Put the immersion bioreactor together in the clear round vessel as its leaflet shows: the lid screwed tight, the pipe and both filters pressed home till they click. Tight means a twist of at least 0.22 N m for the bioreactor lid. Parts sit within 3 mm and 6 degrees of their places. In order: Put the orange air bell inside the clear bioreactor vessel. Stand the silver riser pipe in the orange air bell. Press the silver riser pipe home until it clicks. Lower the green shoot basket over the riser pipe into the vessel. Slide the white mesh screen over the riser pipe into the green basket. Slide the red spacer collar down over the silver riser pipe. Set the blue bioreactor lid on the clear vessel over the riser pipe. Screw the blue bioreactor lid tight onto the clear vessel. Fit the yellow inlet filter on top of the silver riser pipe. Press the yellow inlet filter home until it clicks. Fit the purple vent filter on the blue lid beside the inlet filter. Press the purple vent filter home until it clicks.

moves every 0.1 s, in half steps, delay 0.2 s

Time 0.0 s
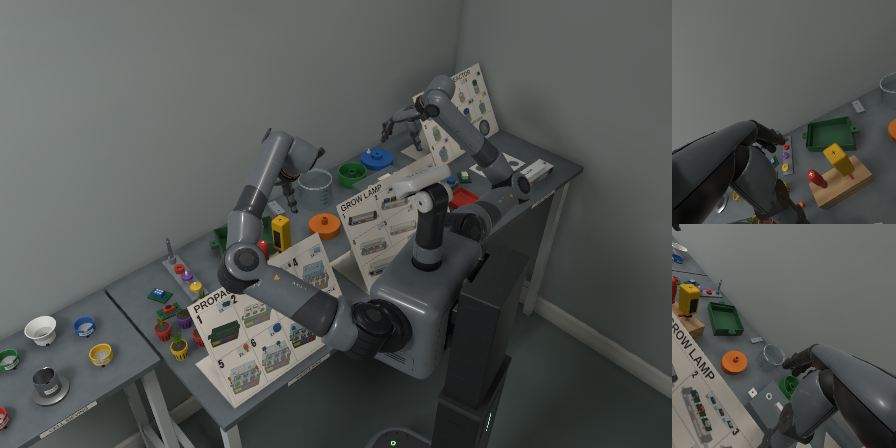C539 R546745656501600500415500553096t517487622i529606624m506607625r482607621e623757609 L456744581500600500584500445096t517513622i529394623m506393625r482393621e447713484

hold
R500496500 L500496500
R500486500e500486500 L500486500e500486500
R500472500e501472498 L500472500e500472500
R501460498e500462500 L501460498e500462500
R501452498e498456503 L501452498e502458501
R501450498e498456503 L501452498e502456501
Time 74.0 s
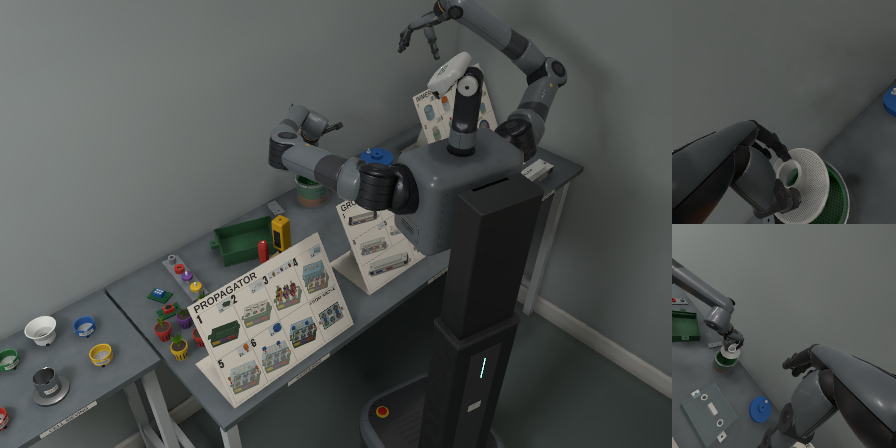C539 R562693704500600500416500554096t517487622i529606623m506607625r482607621e651696665 L473790704506600504553500415022t517481624i526430625m506455564r486457556e463715598

L499546498
L500544500
L502538499
L499530498t501487498
L500520500
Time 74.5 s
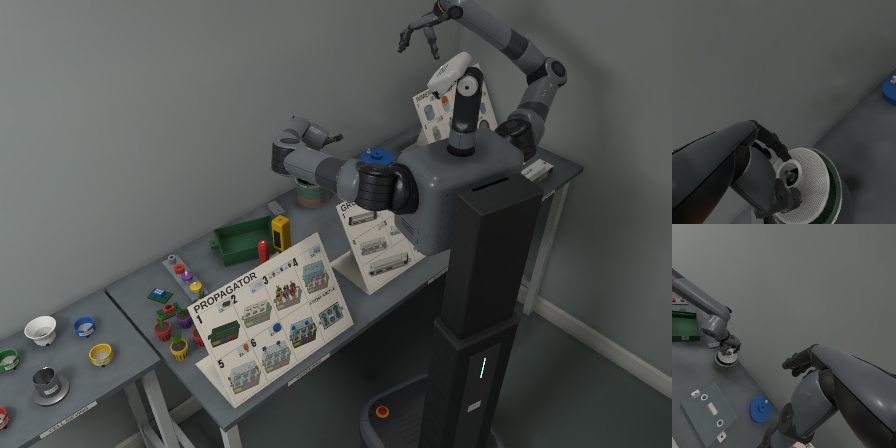C539 R562693704500600500416500554096t517487622i529606623m506607625r482607621e651696665 L474801704506600504553500415022t518481624i526430625m506455564r486457556e465720599

hold
hold
hold
L499504498
L499510498501500502500
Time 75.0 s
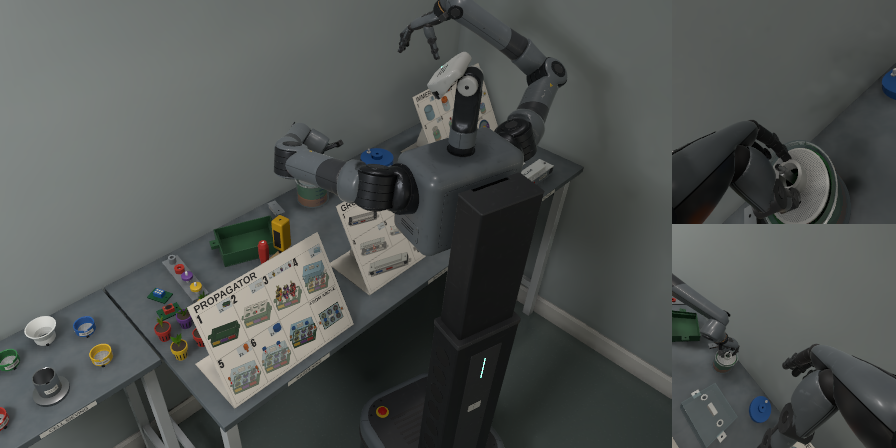C539 R562693704500600500416500554096t517487622i529606623m506607625r482607621e651696665 L473806704506600504553501415021t517481624i526430625m506455564r486457556e466723600

L500514500
L500514500
L500520500
L500528500
L500536500
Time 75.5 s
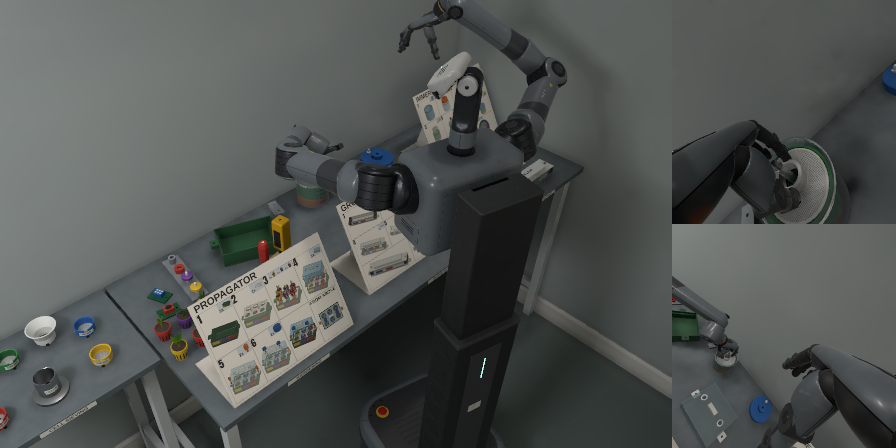C539 R562693704500600500416500554096t517487622i529606623m506607625r482607621e651696665 L473809703505600505553501415021t517481624i526430625m506455564r486457556e467724601

L500538500
L500534500
L500522500
L499512498
L499504498
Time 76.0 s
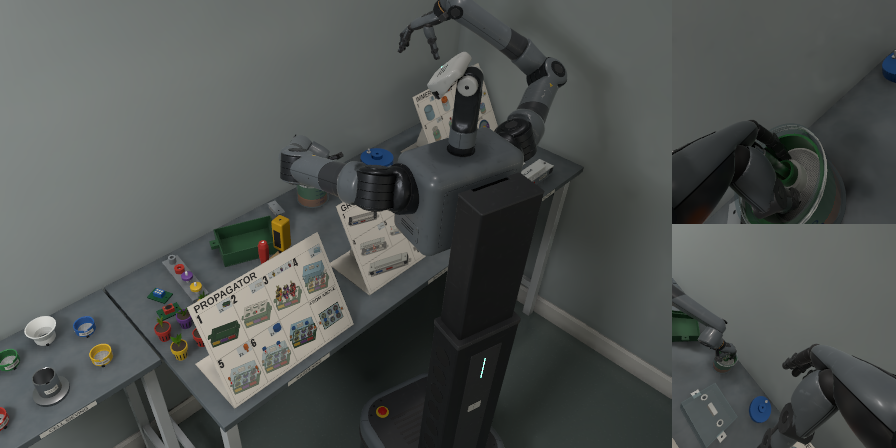C539 R562693704500600500416500554096t517487622i529606623m506607625r482607621e651696665 L473818704505600505553501415021t517481624i526430625m506455564r486457556e469729602

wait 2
Lt502491499i499510498
Lt501497500i500503500
Lt500501500i500499500
Lt500501500i500499500
Lt500502500i500498500
Lt500502500i500498500
Lt500503500i500497500
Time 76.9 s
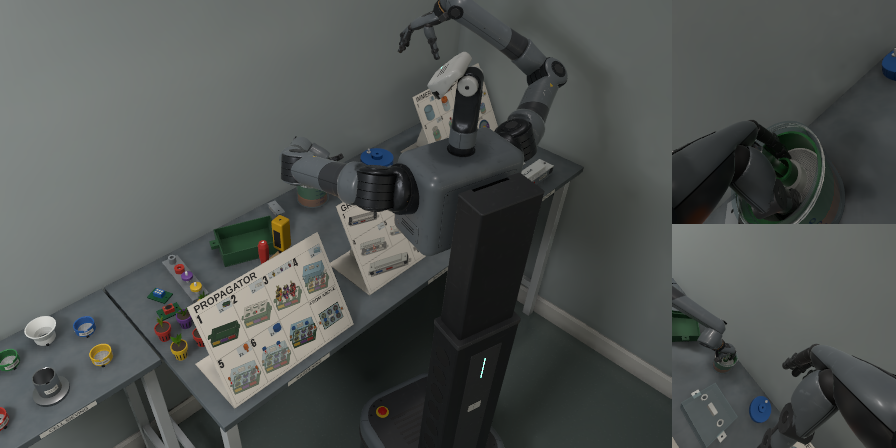C539 R562693704500600500416500554096t517487622i529606623m506607625r482607621e651696665 L473819703505600505553501415024t516482624i526429625m506455564r486457556e470730602

Lm500500501
Lt500499500i500498500m500501505r500501505
Lm500502507
L500498500m500501508r500501505
L500494500m500500506r500501505
L500488500m500499504r500501505
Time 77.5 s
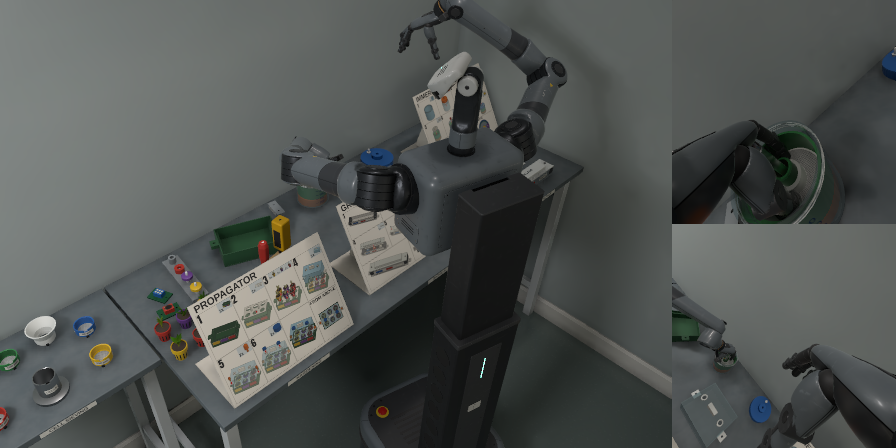C539 R562693704500600500416500554096t517487622i529606623m506607625r482607621e651696665 L473819703505600505553501415027t516484624i526425625m506456568r487458560e470730602

L500478500r500501504
L500466500r500501503
L500454500m500500501
L500446500
L502438499
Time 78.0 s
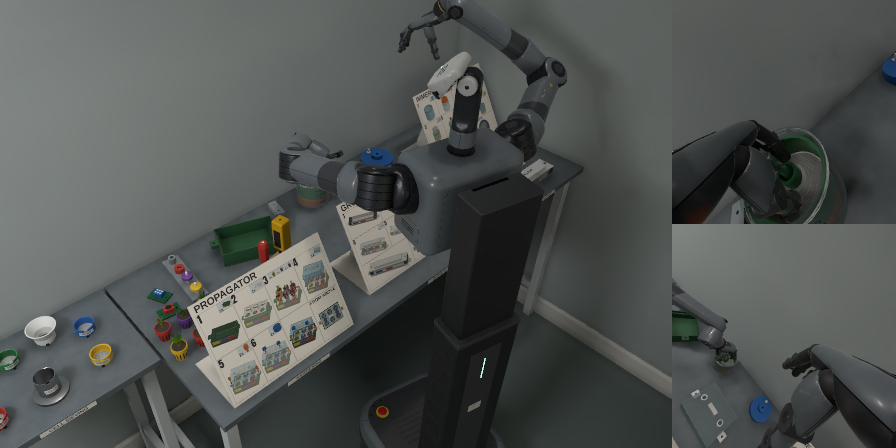C539 R562693704500600500416500554096t517487622i529606623m506607625r482607621e651696665 L473815703505600505553501415026t516483624i526425625m506456574r487459566e468727602

L500432500
L499434498
L500442500
L500464500
hold
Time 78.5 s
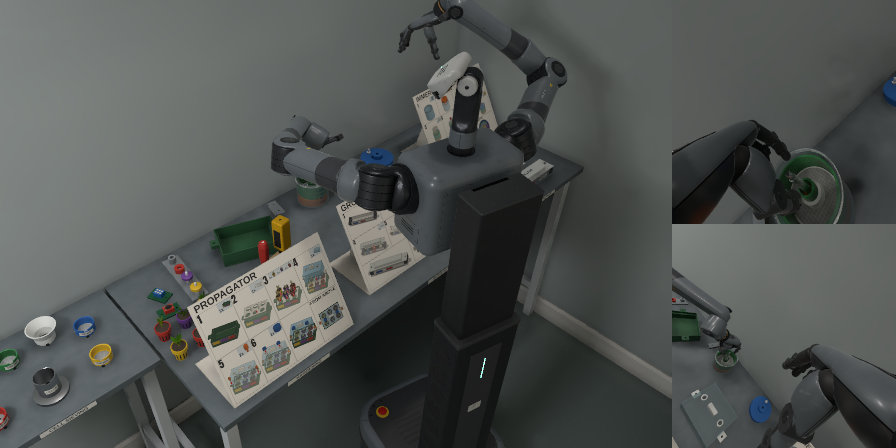C539 R562693704500600500416500554096t517487622i529606623m506607625r482607621e651696665 L473798703505600505553502415026t516483624i526425625m506456575r487460567e464718599

hold
hold
hold
hold
Lt500503500i500495500m500500504
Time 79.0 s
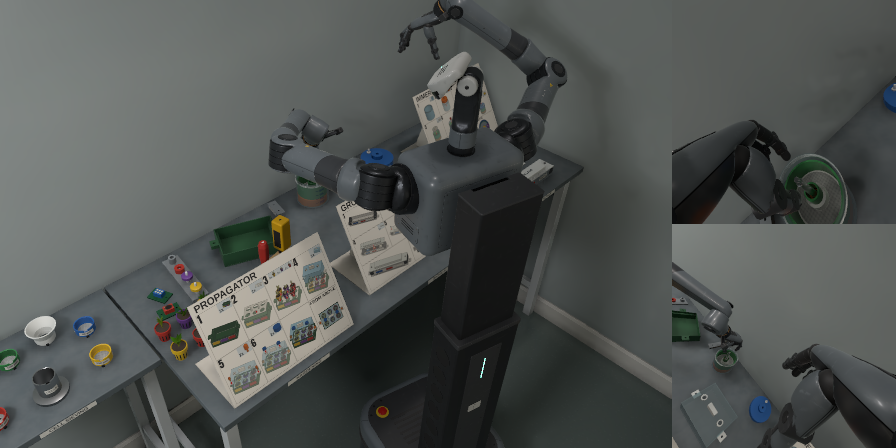C539 R562693704500600500416500554096t517487622i529606623m506607625r482607621e651696665 L473793703505600505553501415026t516483624i526425625m506456575r487460567e463716598

Lt500512501i501485501m500496522
Lt500522500i502475500m500473543
Lt501526498i502476498m500448544
Lt501520497i502484497m500446528
Li501493498m500459509
Lt500504499m500480500
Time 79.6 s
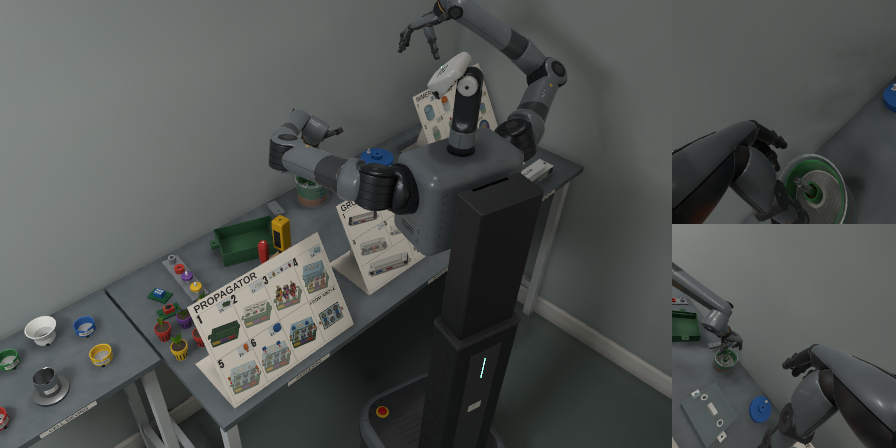C539 R562693704500600500416500554096t517487622i529606623m506607625r482607621e651696665 L473793703505600505553501415078t517506624i529399625m506423622r487460567e463716598

hold
hold
L479500481500494500500t500497501i500503501m500503500
L456502458500488500500t500492502i499508501m500509500
L438504441498482501500t500489502i499512501m500512500
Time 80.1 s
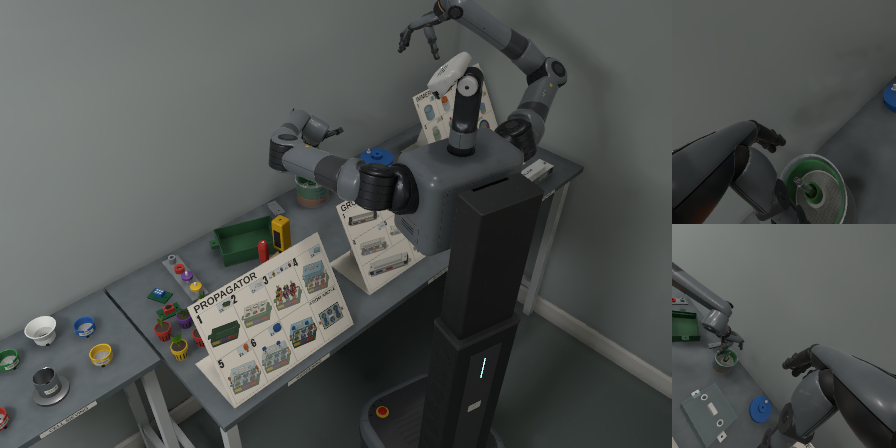C539 R562693704500600500416500554096t517487622i529606623m506607625r482607621e651696665 L473793703505600505553501415096t517513622i529395624m506393624r487460567e463716598

L430504432498478501500t500490501i499510500m500512500
L427504429498478501500t500488500m500512500
L421504427498476501500t499490499i500505498m500512500
L421504427498476501500t499490499i499509499m500512500
L421504427498476501500t500489500i499510500m500512500
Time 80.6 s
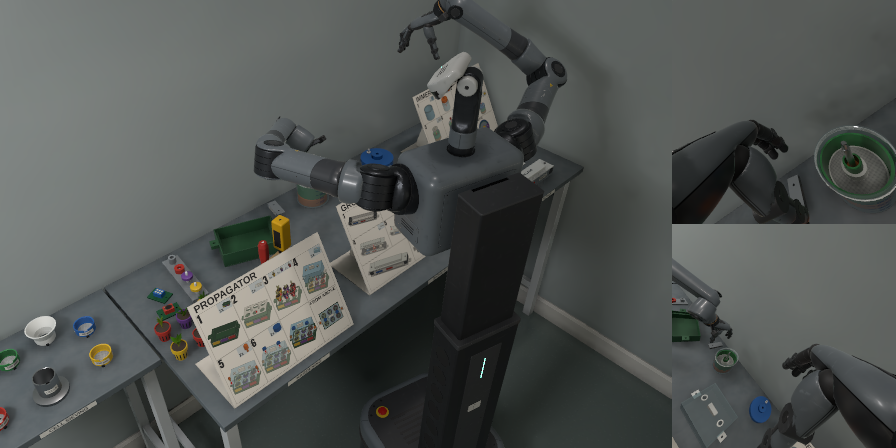C539 R562693704500600500416500554096t517487622i529606623m506607625r482607621e651696665 L455794686504600505568501427072t517498624i528409625m506410625r487460567e455712586

L423504426498476501500t500490500i499511500m500505500
L421504425498476501500t500496500i499505500m500505500
L421504425498476501500t500497500i500505500
L421504427498476501500t500501500i500501500m500501500
L421504427498476501500t500496500i500503500m500502500r500500499
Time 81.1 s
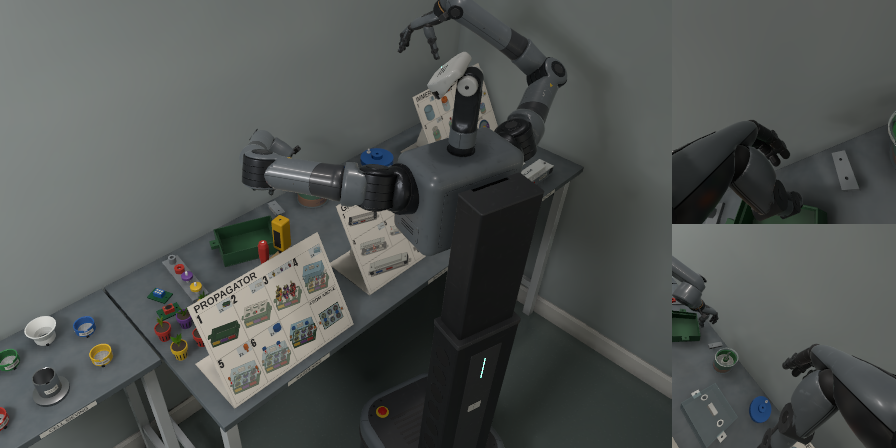C539 R562693704500600500416500554096t517487622i529606623m506607625r482607621e651696665 L433796665502600504583501444046t517485623i526422625m506422625r487460567e449709570

L422506424498474501500t500499500i500501500m500501500r500499500
L422504424498476501500t500497500i500502500m500502500r500500499
L423504426497476499500t500499500i500499500m500499500r500500501
L421504427497476499500i500499500m500499500
L421504427498476501500i500499500e501490476
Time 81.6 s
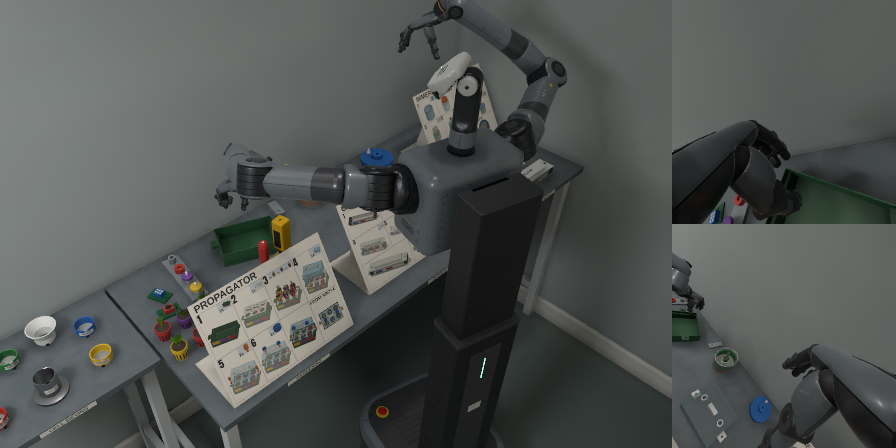C539 R562693704500600500416500554096t517487622i529606623m506607625r482607621e651696665 L411797645501600503594501465042t517483624i526425625m506425625r487459566e447707557

L420504428498476501500
L422502429498476501500
L422504424498476501500
L421506427500476500500
L424518428498476501500
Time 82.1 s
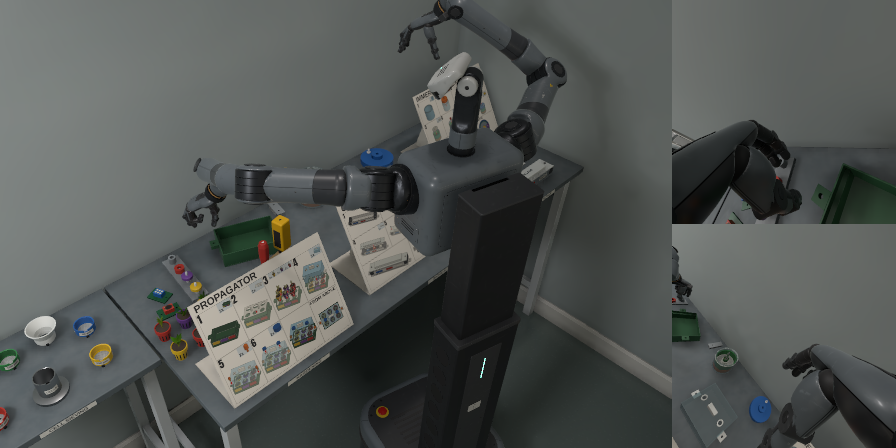C539 R562693704500600500416500554096t517487622i529606623m506607625r482607621e651696665 L390798624500600501599500488042t517482623i526424625m506424625r487460567e447706550

L431532434498476501500
L448554453498478501500
L467572473498480501500
L486574487498486501500
L496562495500492500500
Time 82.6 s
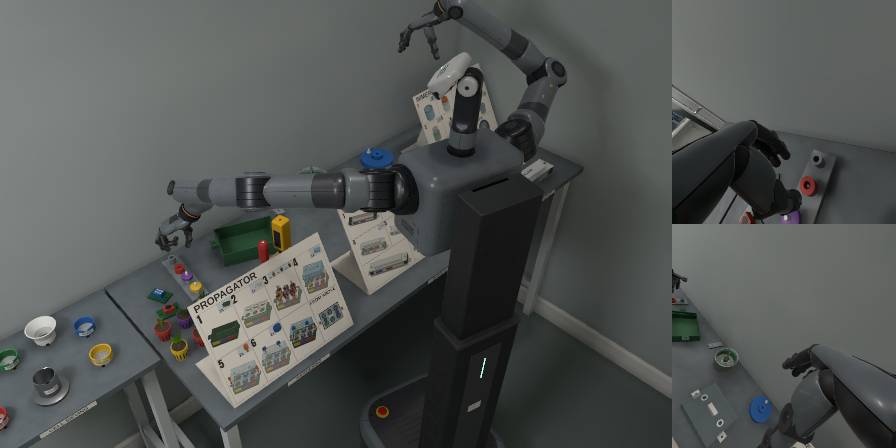C539 R562693704500600500416500554096t517487622i529606623m506607625r482607621e651696665 L372807607500600500600500510042t517482623i526424625m506424625r487460567e447712551

L500534500501496502500
hold
hold
L502500499
L500504500
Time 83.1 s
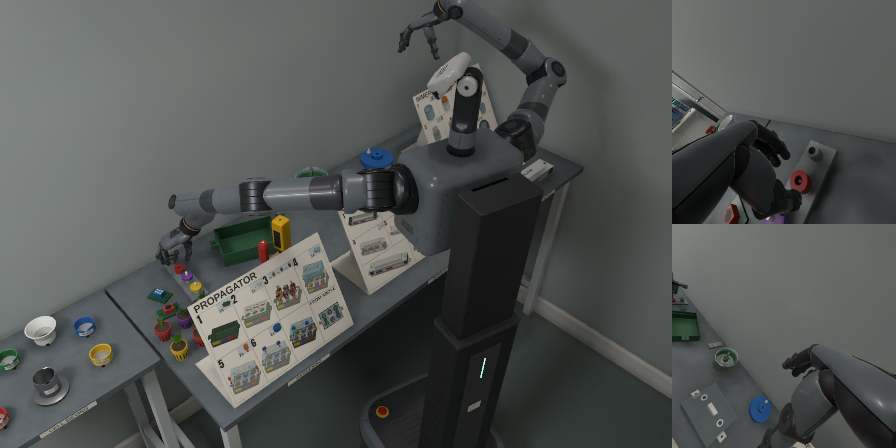C539 R562693704500600500416500554096t517487622i529606623m506607625r482607621e651696665 L371818606500600500599500516042t517482623i526424625m506424625r487460567e448721557

L500522500
L501542502
L499544503
L498534501
L500518500
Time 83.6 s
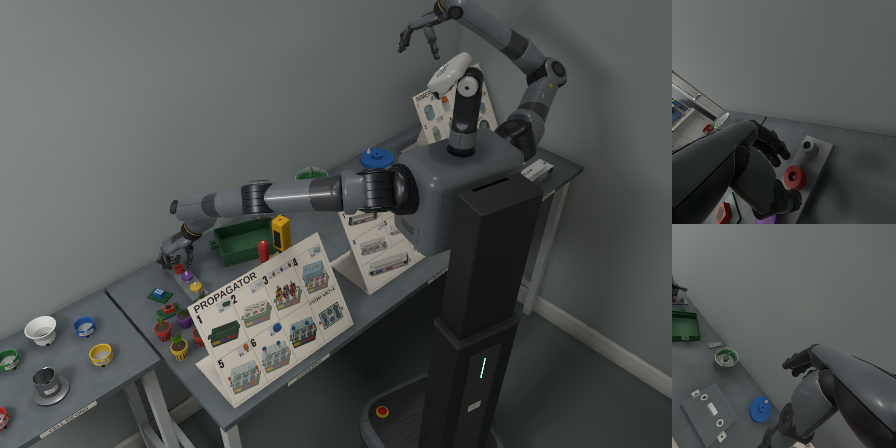C539 R562693704500600500416500554096t517487622i529606623m506607625r482607621e651696665 L371824606500600500599500515042t517482623i526424625m506424625r487460567e448724559

hold
hold
Lt500497500i500503500m500503500
Lt500495500i500505500m500505500
L500498500m500505500
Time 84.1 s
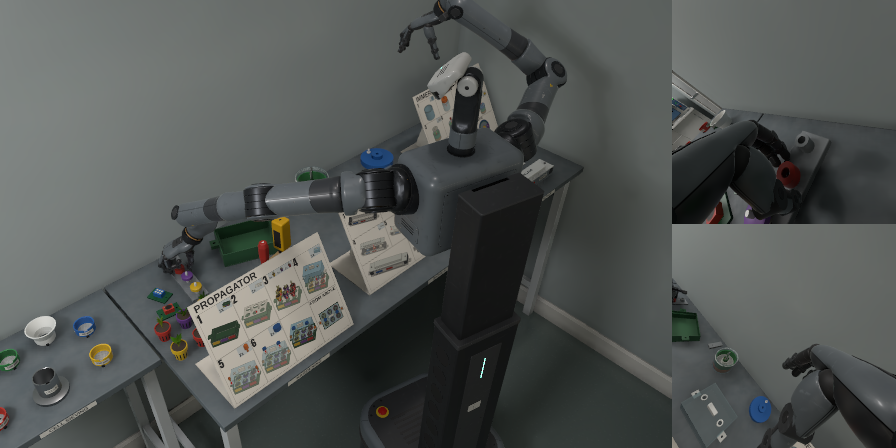C539 R562693704500600500416500554096t517487622i529606623m506607625r482607621e651696665 L371828606500600500599500515042t517482623i526424625m506424625r487460567e449728561

Lt500496500i500505500m500505500
Lt500496500i500505500m500505500
Li500505500m500505500
Lt500496500i500505500m500505500
Lt500501500i500501500m500505500
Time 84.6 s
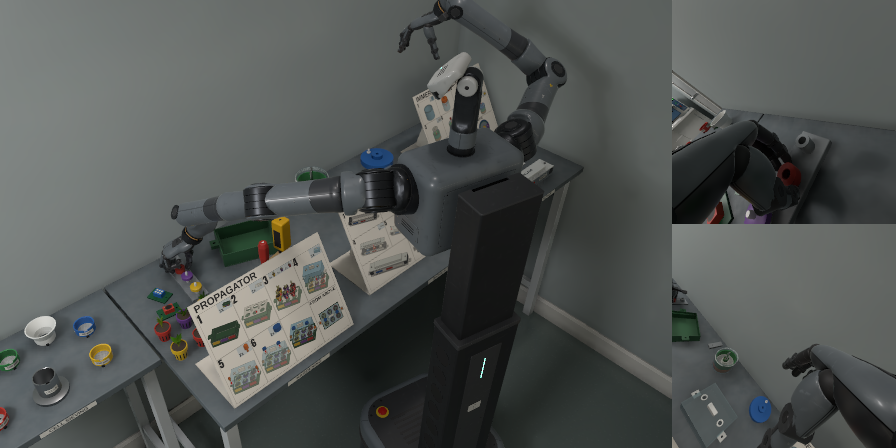C539 R562693704500600500416500554096t517487622i529606623m506607625r482607621e651696665 L371827606500600500599500515029t517476624i526431625m506431625r487460567e449728561

Lt500499500i500501500m500501500
Lt500495499i500503499m500501499r500500499
Lt501489498i500505499m500502499r500500497
Lt501492498i500503499m500502499
Lt501492498i500504499m500503499r500500497
L500492500r500500497
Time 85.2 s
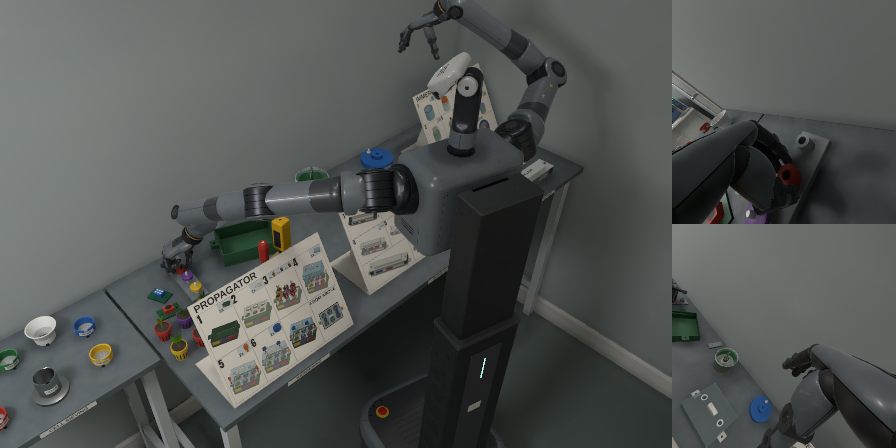C539 R562693704500600500416500554096t517487622i529606623m506607625r482607621e651696665 L371827606500600500599500515025t517476624i525433625m506434625r487460566e449728561

L500486500i500505499m500504499r500500497
L500480500t500492499r500500497
L499478498r500500497
L500474500m500504498
L500472500t501491498r500499497
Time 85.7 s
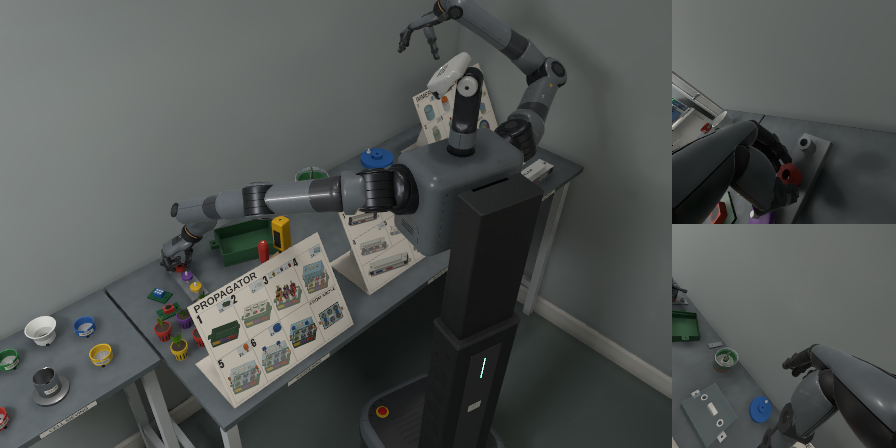C539 R562693704500600500416500554096t517487622i529606623m506607625r482607621e651696665 L371825606500600500599500515025t517475623i525433625m506434625r487460561e449726560

L500482500
L502494499r500499498
hold
Lr500499499
L500496500
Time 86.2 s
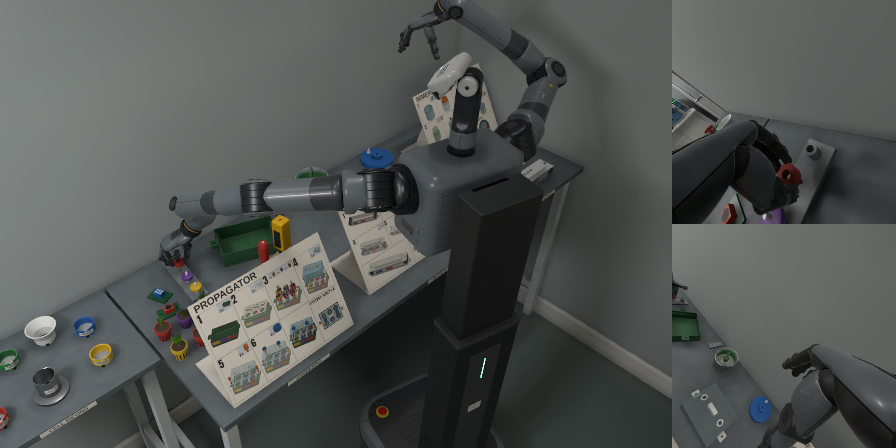C539 R562693704500600500416500554096t517487622i529606623m506607625r482607621e651696665 L371820606500600500599500515024t517475623i525433625m506434624r487459558e448722558

L500470500500506500500
L501442502500512500500
L510424509500516500500
L524418520499520498500
L544428538499522498500
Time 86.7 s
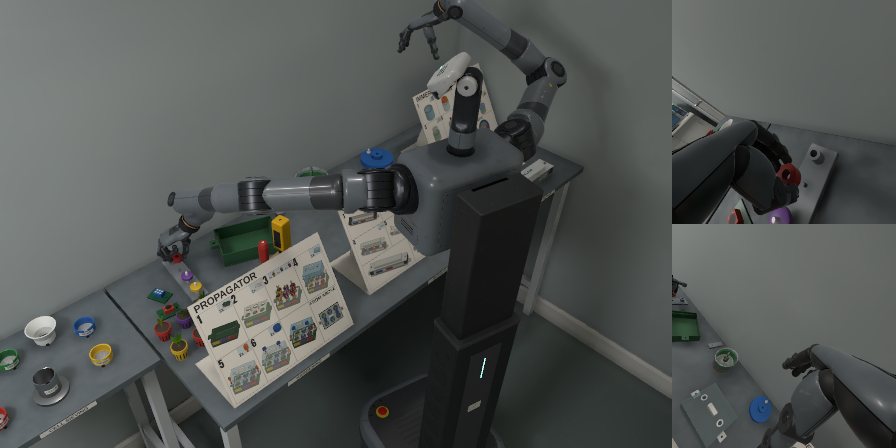C539 R562693704500600500416500554096t517487622i529606623m506607625r482607621e651696665 L370813607500600500599500511024t517475623i525433625m506434624r486458557e447718554

L562446554502522499500t501490498i500506499
L571468566500522500500t501489497m500505498
L573482571499522498500e502480510
L576488572499522498500
L578488571499522498500
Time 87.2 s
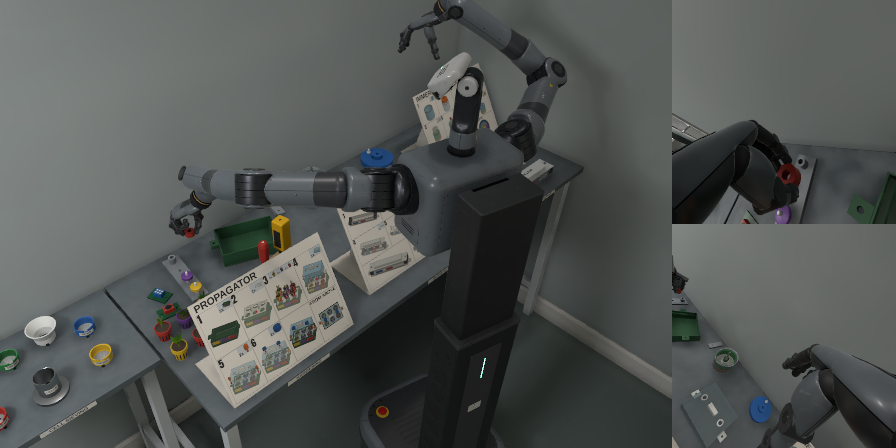C539 R562693704500600500416500554096t517487622i529606623m506607625r482607621e651696665 L383797618499600500600501491024t517475623i525433625m506434624r486458557e448706547

L580486572501522497500
L577486570502522499500
L575486570500522500500
L576486572500522500500
L578486571500522500500
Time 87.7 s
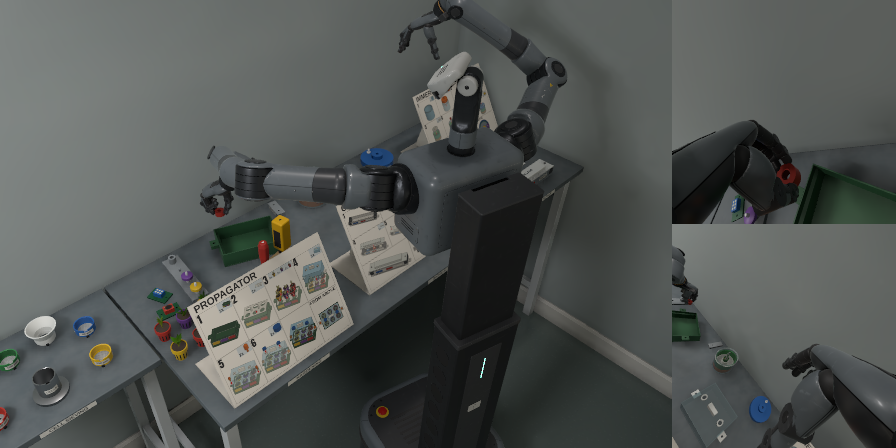C539 R562693704500600500416500554096t517487622i529606623m506607625r482607621e651696665 L405793638501600501595500470024t517474623i525433625m506434624r486458557e448704552

L578488571499522498500
L578486571501524497500
L575486570502524499500
L575486570500522500500e510498550
L577486570500522500500
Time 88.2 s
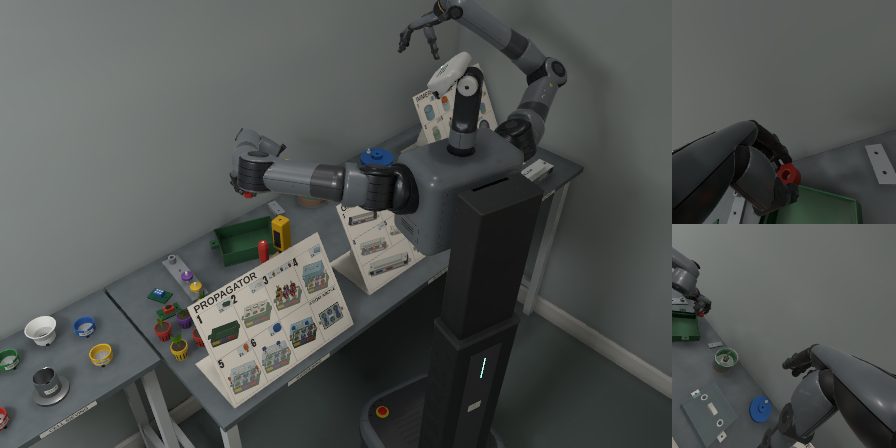C539 R562693704500600500416500554096t517487622i529606623m506607625r482607621e651696665 L426789658502600500587499450024t517474623i525433625m506434624r486458557e448706563

L578486571502522499500
L578486571502522499500
L575486570500522500500
L576486572500522500500
L578486571500522500500
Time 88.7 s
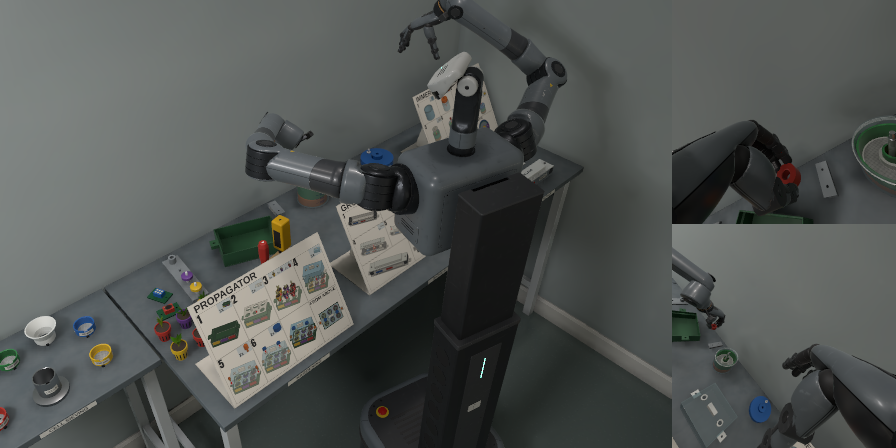C539 R562693704500600500416500554096t517487622i529606623m506607625r482607621e651696665 L447786678502600501574499433024t517474623i525433625m506434624r486458557e452707577

L576486568502522499500
L573488565502522499500
L563496558500518500500
L543516540500512500500
L523534523502508499500
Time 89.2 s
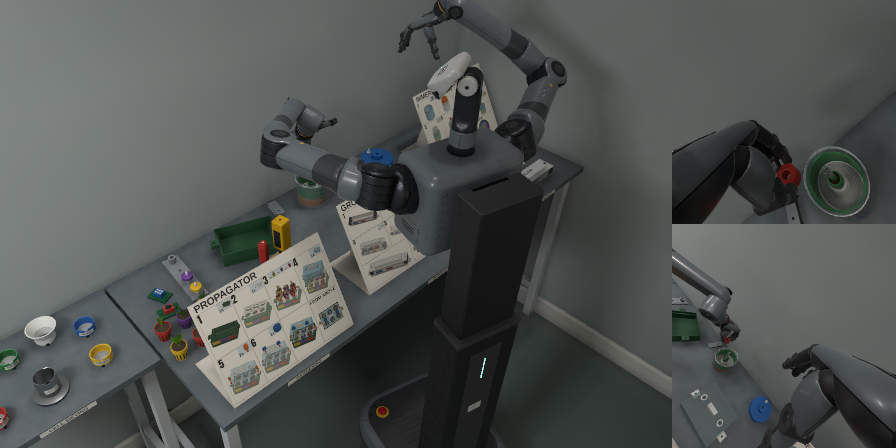C539 R562693704500600500416500554096t517487622i529606623m506607625r482607621e651696665 L468782697502600500558499418024t517474623i525433625m506434624r486458557e460709593

L508528508
hold
hold
hold
L497512499500500494500
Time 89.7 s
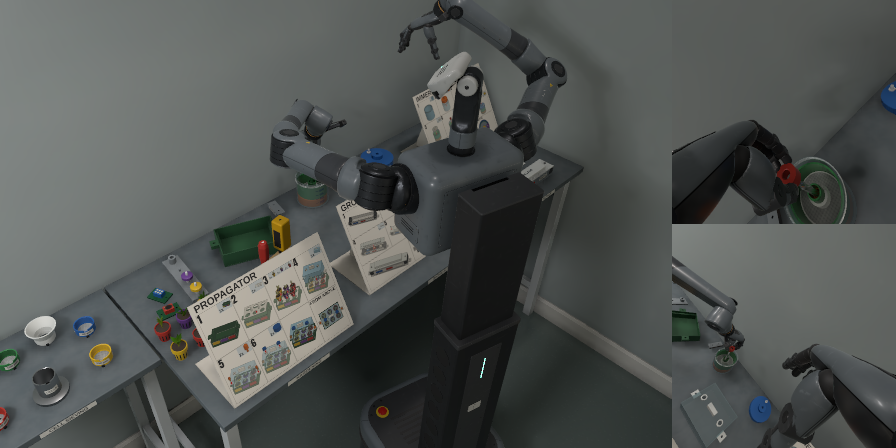C539 R562693704500600500416500554096t517487622i529606623m506607625r482607621e651696665 L475787704502600500552499415024t517474623i525433625m506434624r486458557e464713599

L494524500498500490500
L494526502499500492500
L496524502
L500520500
L501516497t502490498i499507498m500504499
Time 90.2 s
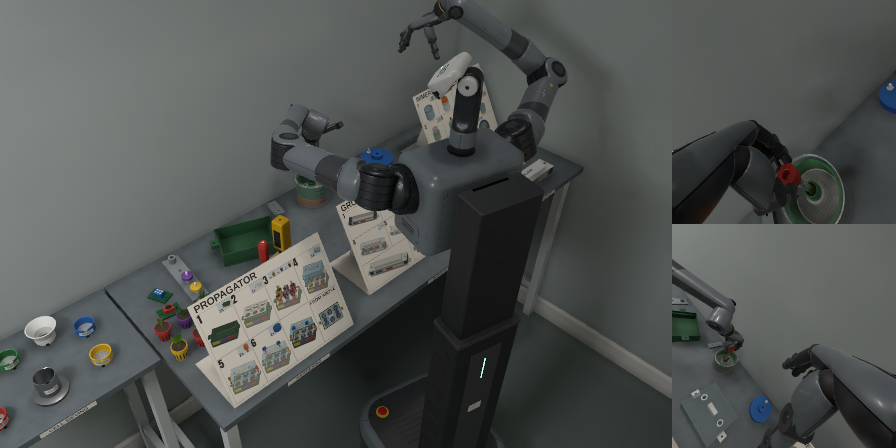C539 R562693704500600500416500554096t517487622i529606623m506607625r482607621e651696665 L474791704507600499552495415024t517474623i525433625m506434624r486458557e464716599

L501516497
L502516499
L500516500
L498516501
L500520500
